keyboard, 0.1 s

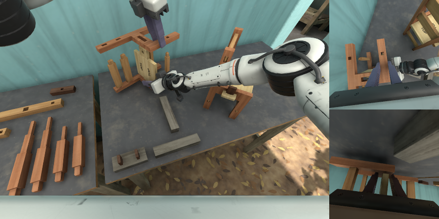R -83 487 532, -58 53 62, -73 0 -68, 39. L -21 275 517, 22 96 20, 68 0 -74, 27. Base. Head 0 54. Camera 525, 0 81 58, 100 0 0

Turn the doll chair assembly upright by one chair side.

R> r2 x10 L> x27
